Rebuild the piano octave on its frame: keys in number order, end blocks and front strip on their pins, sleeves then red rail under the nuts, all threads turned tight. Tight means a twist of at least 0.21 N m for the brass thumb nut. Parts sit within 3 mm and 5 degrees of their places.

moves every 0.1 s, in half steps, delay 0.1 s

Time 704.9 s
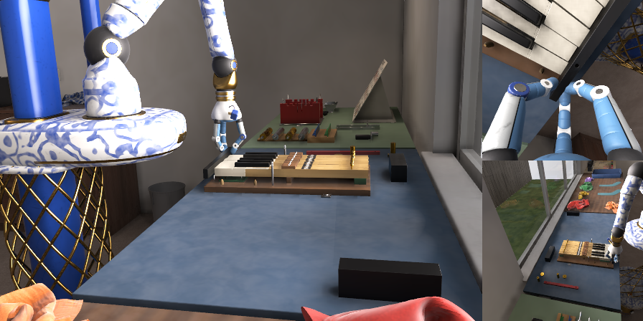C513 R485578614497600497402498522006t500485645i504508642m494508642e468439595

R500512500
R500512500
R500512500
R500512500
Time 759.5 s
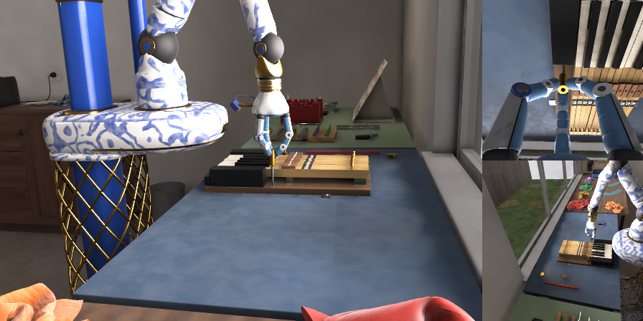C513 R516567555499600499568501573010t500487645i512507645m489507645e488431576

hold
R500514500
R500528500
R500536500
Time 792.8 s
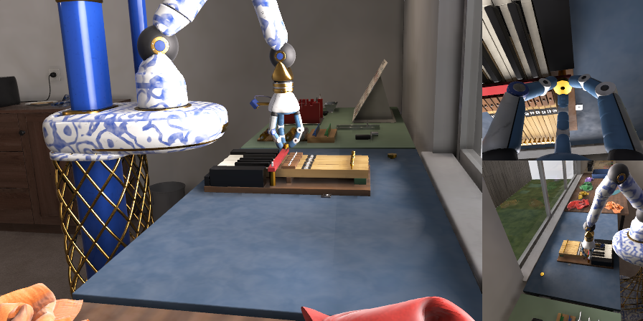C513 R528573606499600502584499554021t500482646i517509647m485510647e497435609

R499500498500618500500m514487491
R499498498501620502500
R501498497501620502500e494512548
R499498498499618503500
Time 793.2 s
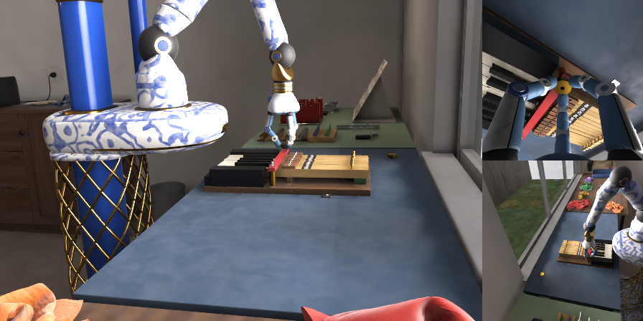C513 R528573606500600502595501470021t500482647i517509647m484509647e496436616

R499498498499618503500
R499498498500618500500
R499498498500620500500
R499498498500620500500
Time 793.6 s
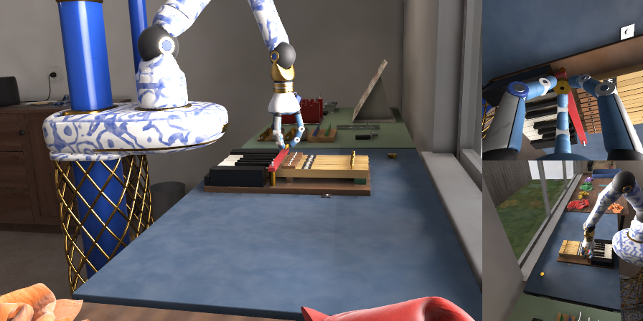C513 R528573606500600502540502408021t500481647i516509647m484509647e494439626

R500498500499620503500
R500498500499620503500
R500498500500618500500e492522542
R500498500500618500500
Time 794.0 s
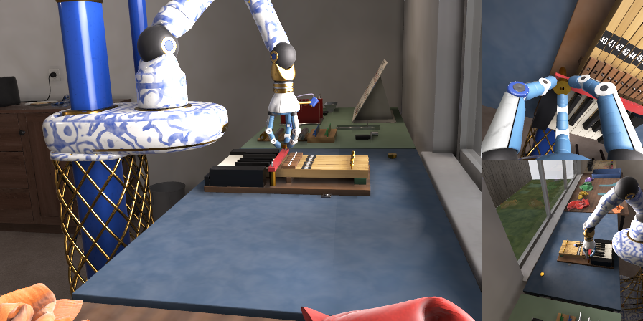C513 R528573606499600502455501411021t500481647i516509646m483509647e493443634

R500498500501620502500
R500498500501620502500t500511495i489494494m512490493
R500498500498620501500t500503499i496498498m504496498e491524536
R500498500498612501500t500499500i501500500m499500500
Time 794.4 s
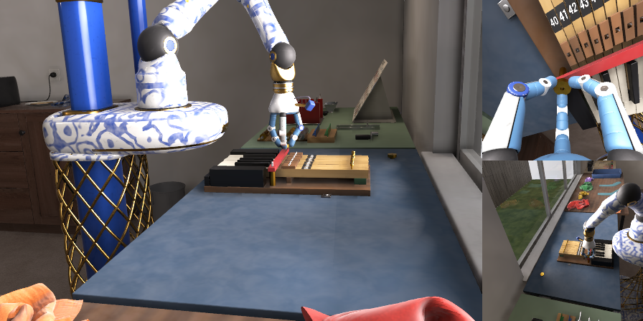C513 R528573606500600502403500476021t500482647i516510647m483509647e492447641

R500498500500570500500t500498500m499500500
R500498500500528500500t500498500i501501500m498500500
Rt500497500i501501500m498500500
Rt500495500i504502499m496501499
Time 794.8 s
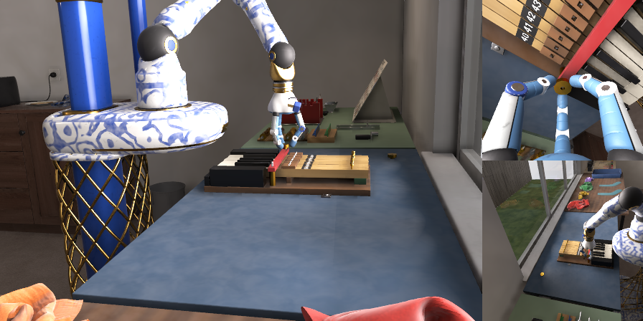C513 R528573606500600502402500519026t500479647i518511647m481511647e491450646

Rm497502499
hold
R500500500500498500500i502501500
R500500500500482500500t500497500i503502501m498502500
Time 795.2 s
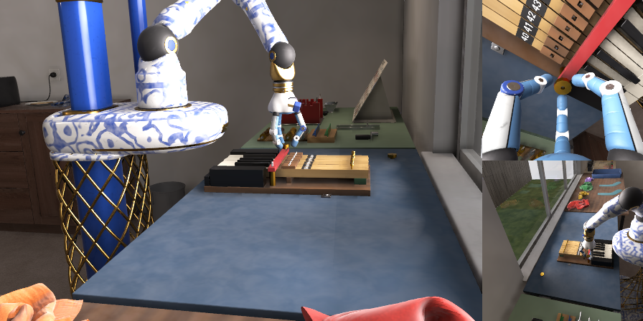C513 R528573606500600502402500519034t500475647i521512646m478512646e491450646

R500500500500460500500
R500500500500428500500i502501500e505490485
R500500500500400500500
R499500498500386500500e506482472
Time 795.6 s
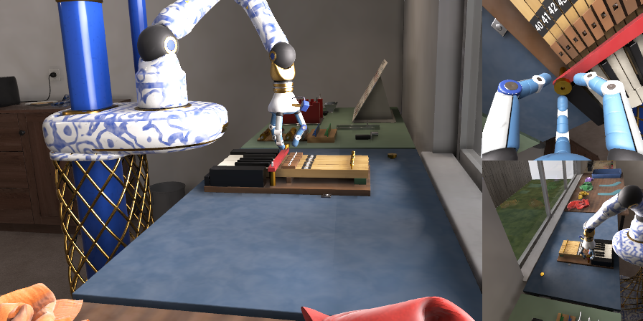C513 R528573606500600502402500481039t500472647i524514647m476514647e491449644

R499500498501382497500
R500500500501382497500
R500498500500382500500e506480467
R500498500500382500500
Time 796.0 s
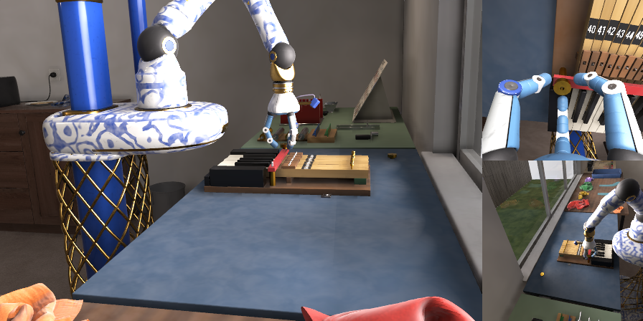C513 R528573606500600502450502414039t500472647i524514646m476514647e493444637

R500500500499382498500
R499500498501382497500e506482463
R499500498500382500500
R500500500500382500500
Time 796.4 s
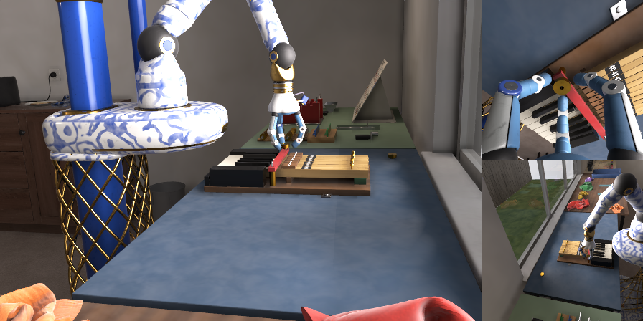C513 R528573606500600502533502406039t500472647i524514646m476514647e494440629

R500500500500382500500
R500498500501382497500
R500498500501382497500
R500500500500384500500
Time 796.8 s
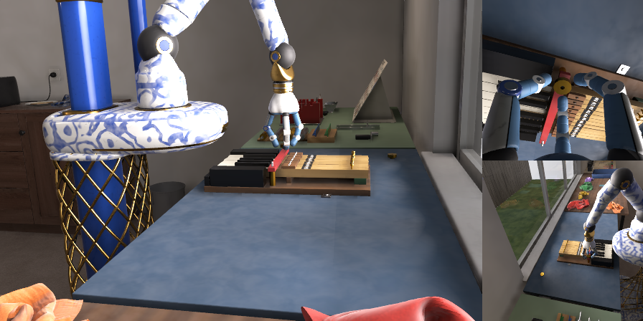C513 R528573606500600502593500463039t500472647i524514646m476514647e495437620

R500500500500384500500
R500500500500384500500e504494468
R500500500501384497500
R500500500501382497500
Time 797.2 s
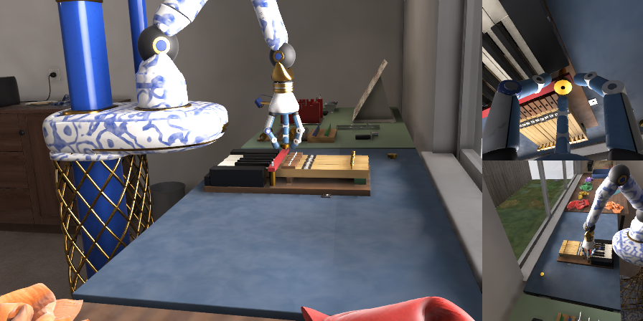C513 R528573606500600502589500546039t500472647i524514646m476514647e496436612

R500500500500382500500
R500500500500382500500
R498500501499384498500
R500498500499384498500e500498474
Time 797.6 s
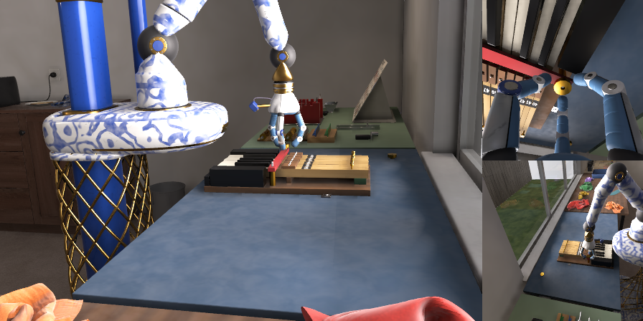C513 R528573606500600502523498597039t500472647i524514646m476514647e497435604

R500498500499382498500
R500500500502382499500
R500500500502384499500t500502500i499499500m502499500
R500500500499384498500t500504499i497498499m504498499e502502473
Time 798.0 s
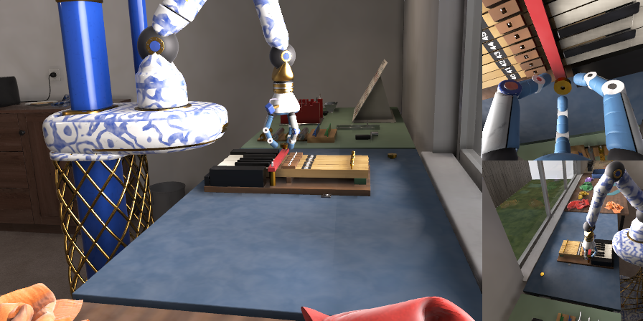C513 R528573606499600502442498581039t500472647i524514646m476514647e498435598

R498500501499384498500t500502500i499500500m501499500
R498500501501382497500t500504499i496498499m504498499
R499500498502388499500t500499500i500500501m499500500
R500500500500426500500t500499500
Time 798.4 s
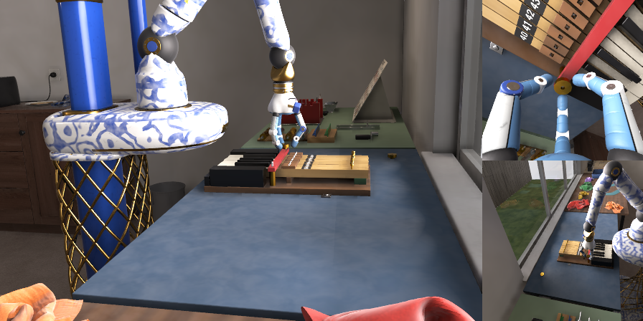C513 R528573606500600502400500509033t500476646i522512646m479512646e498436591

R501500502500470500500e501500497
hold
hold
Rt500502500i498499499m501500500
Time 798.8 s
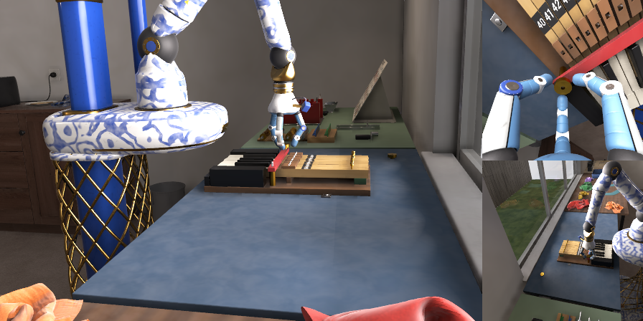C513 R528573606499600502401500486035t500474646i522513647m478513646e499436588

R500500500500504500500t500507500i493496499m506497500
R500500500500512500500t500506500i495497499m505497500
R500500500500526500500t500503498i494497498m505497498
R499500498500560500500t500507497i490494496m509495496
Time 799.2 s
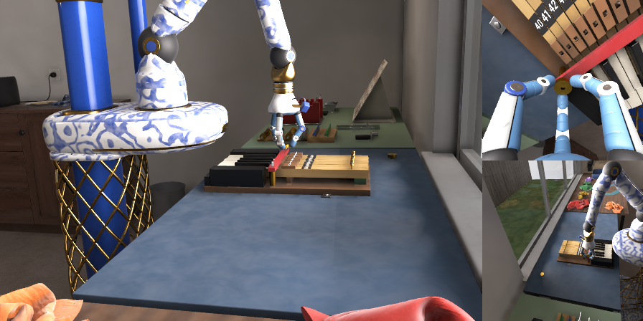C513 R528573606499600502400499492026t500479647i518510646m482510646e499436589

R499500498500596500500t500506497i491495496m507496496
R500498500501616502500t500504499i492498497m505497498
R500498500499620503500t500504499i491498497m507495497
R500498500499620503500t500506498i489497496m508494496
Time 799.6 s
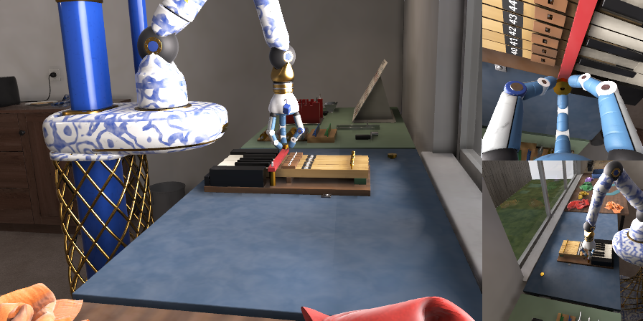C513 R528573606500600502418498558022t500481645i517509646m483510645e498435593

R501498502499620503500t500507497i488495495m510493495
R500498500501618502500t500508496i486494493m512493494e497498540
R500498500500618500500t500509496i485494492m513492493
R500498500498618501500
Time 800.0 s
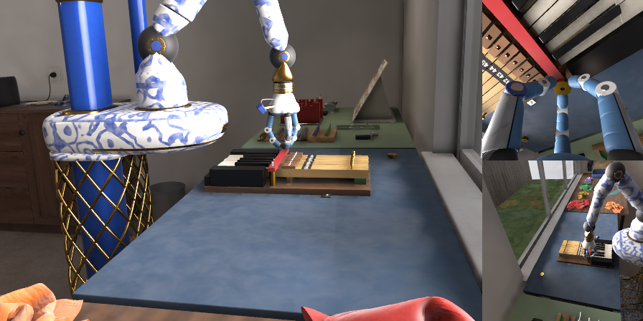C513 R528573606500600502491498600021t500481645i517509646m484510645e498435601

R502498499499620503500
R502498499501620502500
R502498499501620502500i484495492
R501498497501618502500
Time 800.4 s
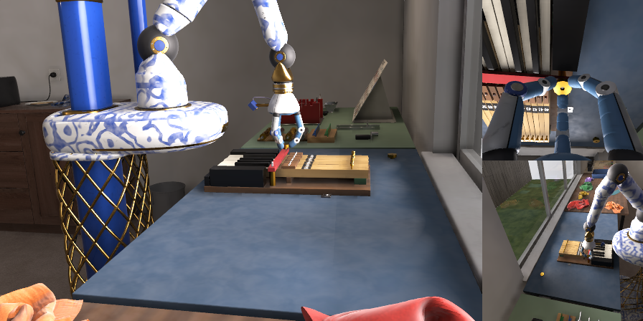C513 R528573606500600502571499571021t500481645i517508646m484509645e497435608

R499498498499618503500
R499498498498620501500
R501498497500620500500
R499498498500618500500e492510542
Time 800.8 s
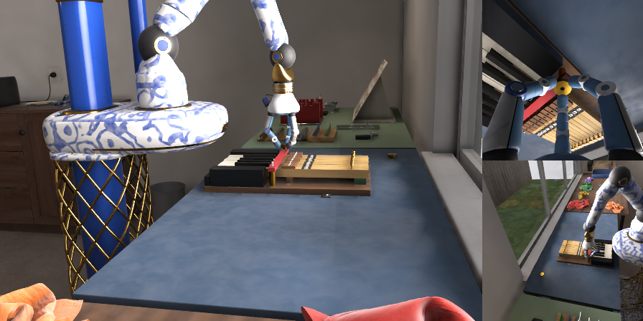C513 R528573606500600502600500492021t500481645i517508646m484509645e496436616

R499498498501618502500
R499498498501618502500
R499498498501620502500
R499498498499620503500
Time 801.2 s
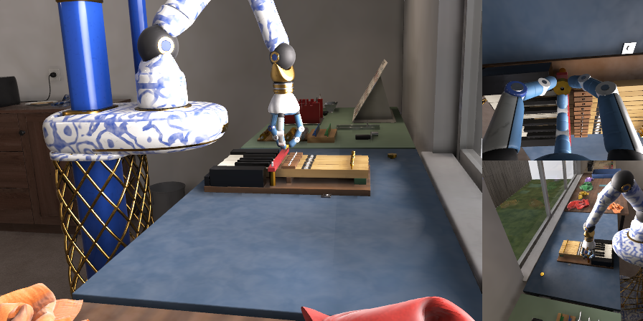C513 R528573606500600502558502419021t500481646i516508646m484509645e495439624

R499498498498618501500e491518547
R499498498498618501500
R499498498500620500500
R499496498501620502500
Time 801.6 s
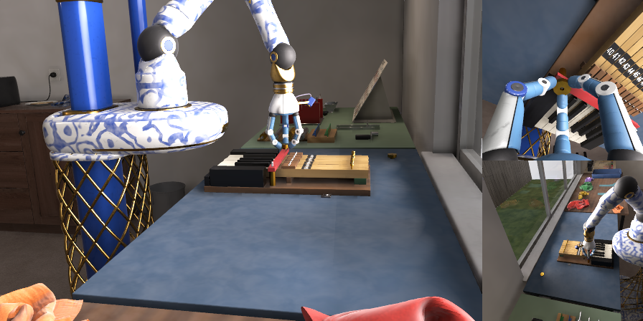C513 R528574606500600502476502403021t500481646i516508645m483509645e494443633

R498496501501620502500i485496493m513492493e491522541
R498498501498618501500
R498498501498618501500t500507497i489497495m510494495
R500498500501620502500t500502499i496499498m504498498
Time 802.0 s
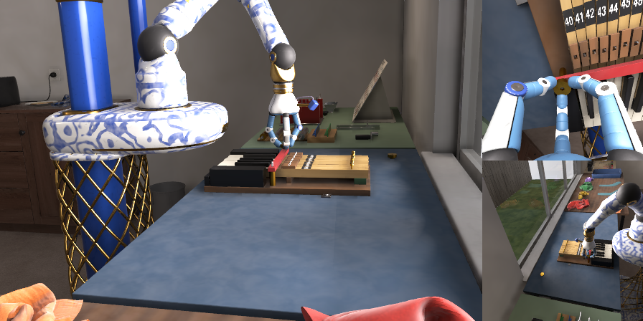C513 R528574606500600502410501456021t500481645i516509645m483509645e492447641

R500496500501612502500t500499500i501500500m499500500e493522529
R500496500500572500500t500498500i501500500m499500500
R500498500500528500500t500498500i501501500m499500500
Rt500497500i500501499m498500500
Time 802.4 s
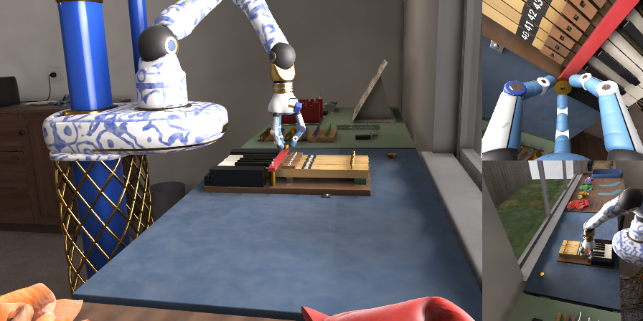C513 R528573606500600502402500518025t500480646i519509646m482510646e491451646

R500500500t500498500i500501499
R500500500500496500500t500498500i501501499m498501499
R500500500500480500500t500496500i505504500m497502500
R500500500500458500500t500496501i505504501m496503501
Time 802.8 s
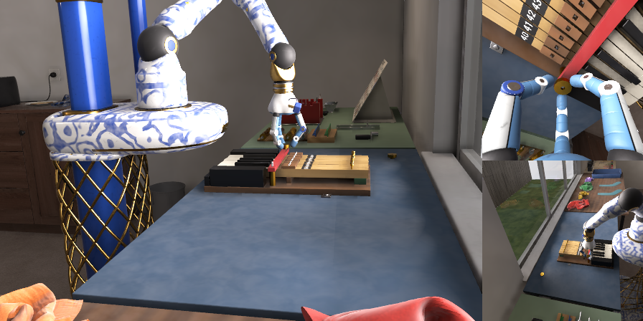C513 R528573606500600502401499517029t500477646i519510645m480511645e491451646

R498500501499424498500t500496501i504503501
R498500501499398498500m498502501e503482477
R499500498499384498500
R502500499499382498500
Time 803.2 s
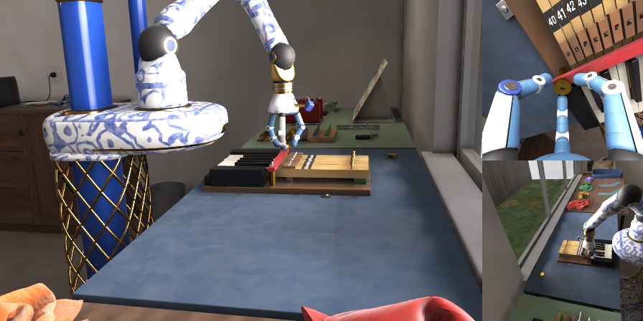C513 R528573606500600502409501459038t500473647i524514646m476513647e492448643

R500498500500382500500e505480470
R500498500500382500500
R500500500500380500500
R499500498501380497500e506480463
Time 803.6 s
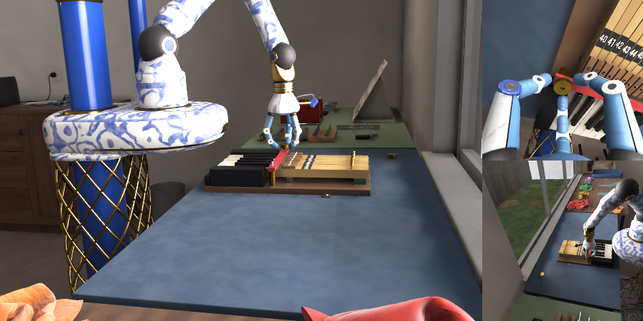C513 R528573606499600501472501404038t500473647i524514646m476514647e493444636

R499500498501382497500
R500500500500382500500
R500500500500380500500
R500498500500380500500
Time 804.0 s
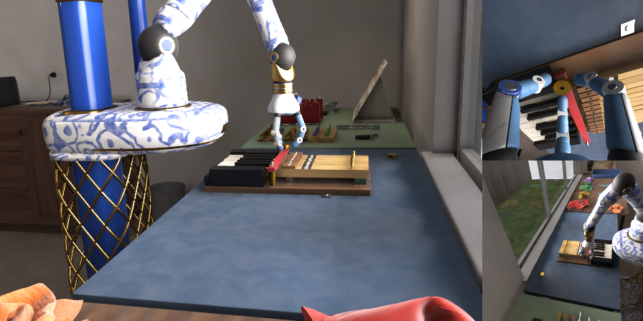C513 R528574606499600502555502417038t500473647i524514646m476514647e495440628

R500498500501382497500
R500500500501382497500
R500500500500382500500
R500500500500382500500e504494468
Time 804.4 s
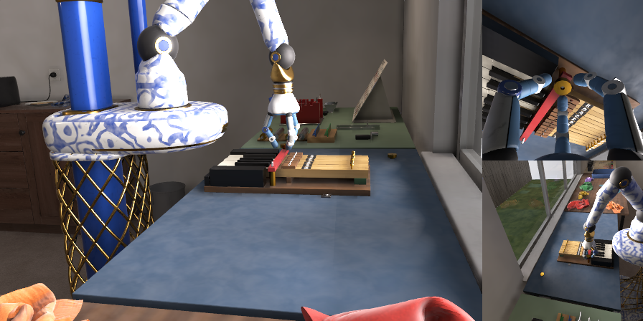C513 R528573606500600502599500488038t500473647i524514646m476514647e496437618

R500500500500382500500
R499500498499382498500
R500498500501382497500
R500498500502382499500
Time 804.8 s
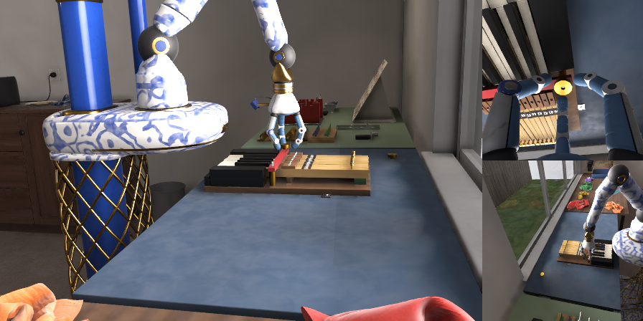C513 R528573606500600501574499568038t500473647i524514646m476514647e497436611

R500500500500382500500
R500500500499382498500
R498500501499382498500e502500473
R500500500499382498500
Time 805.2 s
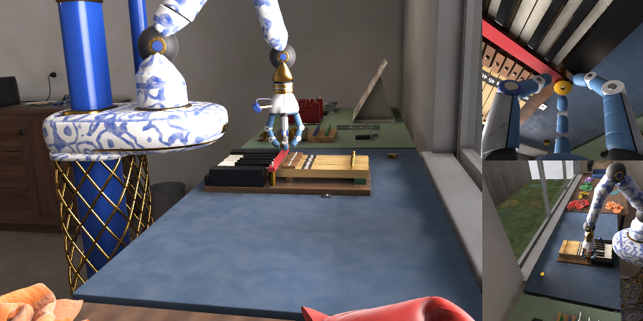C513 R528573606500600502496498600038t500473647i524514646m476514647e498435603

R500500500500382500500
R500500500502382499500t500502500i499499500m502499500
R498500501502382499500t500503499i497498499m504498499e502502469
R498500501501382497500t500502500i499499500m502499500
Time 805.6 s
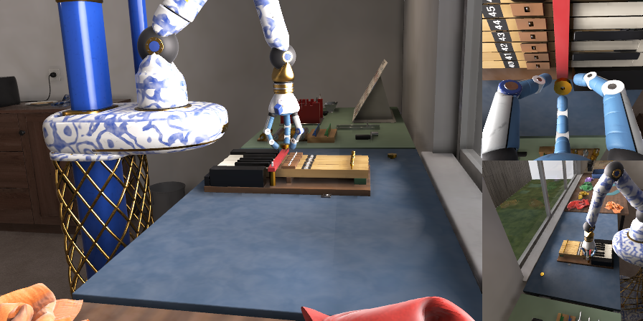C513 R528573606499600502421498562037t500473647i523513646m477513647e498435596

R498500501501382497500t500504499i496498499m505497498
R500500500501390497500t500507498i492495497m509495496
R502500499499430498500t500499501i500500501m499501501
R500498500t500497501m496502502
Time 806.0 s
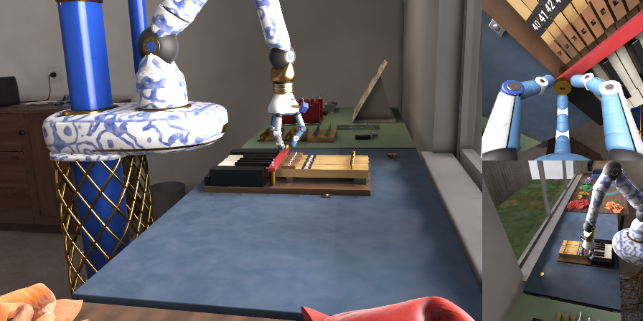C513 R528573606500600502401500486025t500479645i518510645m483510644e499436589

Rt500495501i505503502m494503502
Rt500498500i502502501m497502501
Rt500503500i498499500m503499500
R500500500t500509500i492495500m508495500
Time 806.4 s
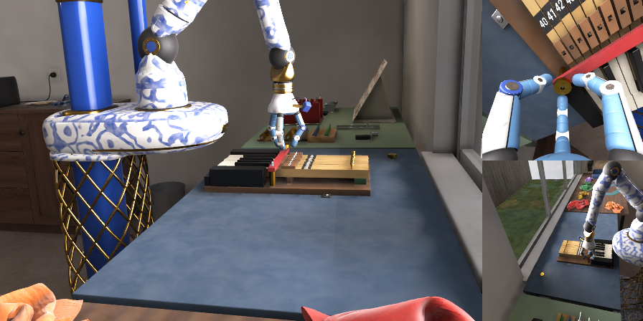C513 R528573606500600502402500482035t500474646i522513647m478513647e499436589

R500500500500502500500t500502500i497498499m503498499
R500500500500510500500t500506497i491495496m509495496
R500500500501524502500t500510495i487493493m513493493
R500500500501562502500t500512495i484491492m515491492
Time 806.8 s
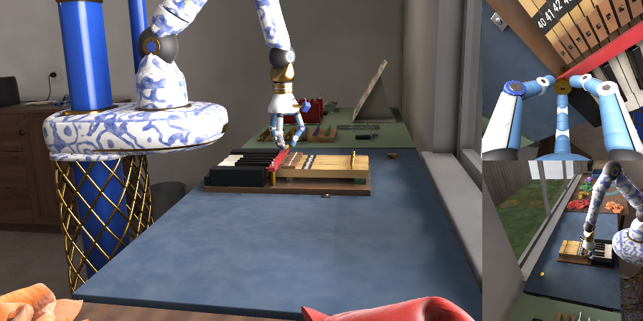C513 R528573606500600502401500487023t500480646i517510646m484510646e499436589

R499500498501598502500
R500498500498616501500
R500498500499620503500
R500498500501620502500m514493493
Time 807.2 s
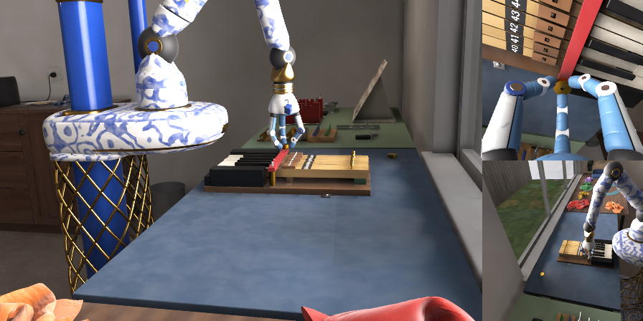C513 R528573606500600502415499553021t500480646i516509646m484509645e498436593

R499498498501620502500
R499498498499620503500
R500498500499620503500
R498498501499620503500e497500540
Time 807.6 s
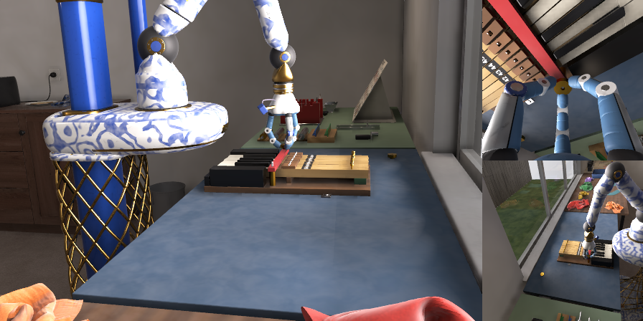C513 R528573606500600502487498599021t500481646i517509646m484509645e498435600

R498498501501620502500
R500498500500620500500
R499498498499620503500
R498498501499620503500
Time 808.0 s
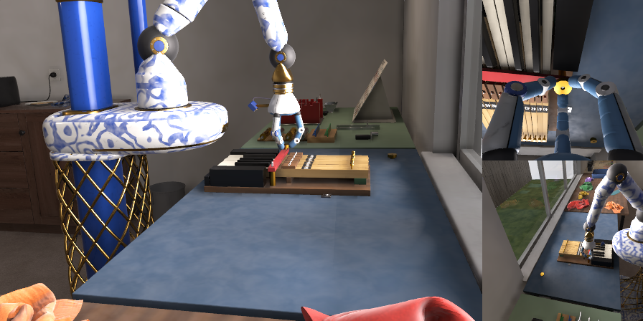C513 R528573606500600502568499573021t500481646i517509646m485509645e497435607

R500500500501620502500e494506544
R500498500500620500500
R500498500500620500500
R500498500501620502500
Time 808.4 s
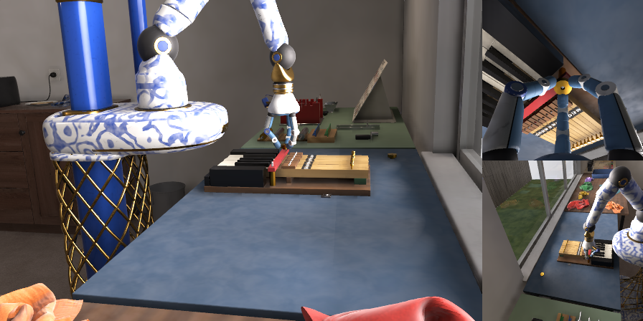C513 R528574606500600502600500494021t500481646i517509646m485509645e496437616

R500498500501620502500i484493492m513492493
R500498500498620501500
R500498500498620501500
R500498500501620502500
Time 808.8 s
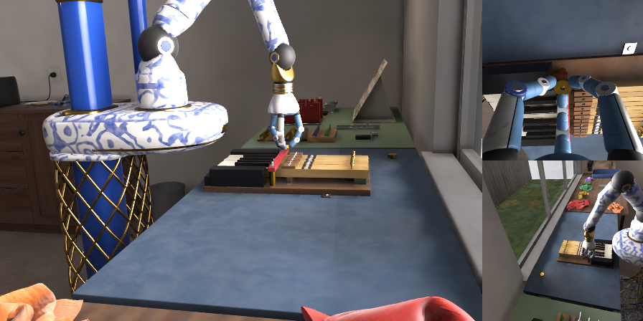C513 R528574606500600502559501420021t500480646i516509646m484509645e495439624

R500498500501620502500e494518544
R500498500500620500500
R500498500498620501500
R499498498500620500500
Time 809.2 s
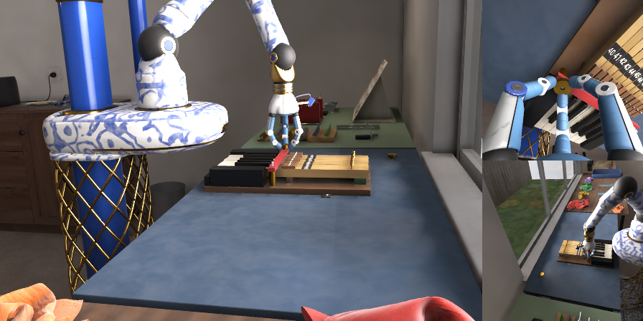C513 R528574606500600502477502403021t500481646i516509646m484509646e494443633

R502498499501620502500e493524540
R500498500501620502500
R500498500499620503500t500508497i488496494m510493495
R500498500498620501500t500502499i495500498m503495498
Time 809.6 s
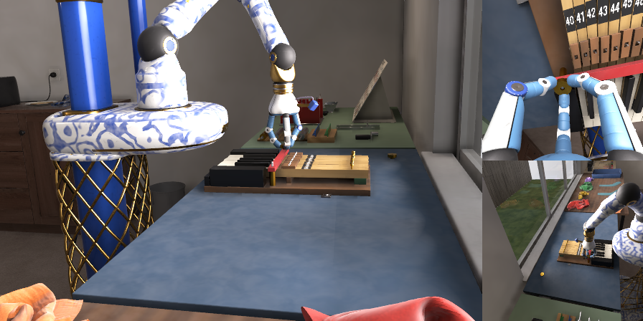C513 R528574606500600502411501455021t500482645i517506646m486512646e493447641

R500498500498614501500t500498500i499503500m498497500e493522531
R500498500500572500500t500497500i500503500m498498500
R500498500500528500500t500497500i501503500m497498500
Rt500497501i501503500m497499500
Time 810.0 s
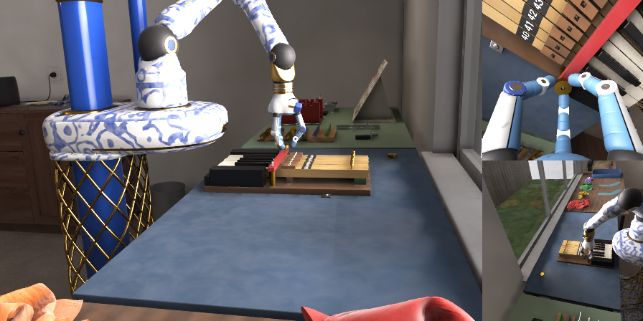C513 R528574606500600502402500518025t500479646i519508646m483512646e491451646

Rt500498500m498499499
R500500500500498500500t500498500i501502500m498500499
R500500500500482500500t500496500i504503500m495502500
R498502501500458500500i504503500
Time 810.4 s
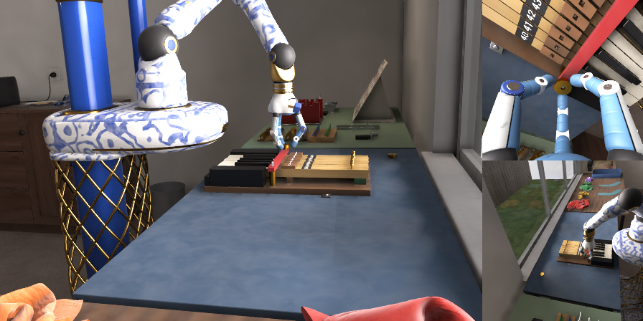C513 R528574606500600502401500517029t500476646i520510646m481511646e491451646

R498502501500426500500t500497501m496502501e504490483
R499500498500400500500t500498501
R500498500499388498500i501501500e506480472
R502498499501384497500t500499500
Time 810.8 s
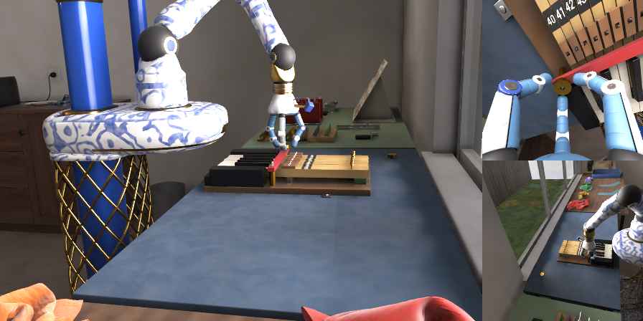C513 R528574606499600502408500460038t500473647i524513646m476513646e492449643

R499498498500384500500
R499500498500384500500e504482468
R500500500501384497500
R500500500501384497500
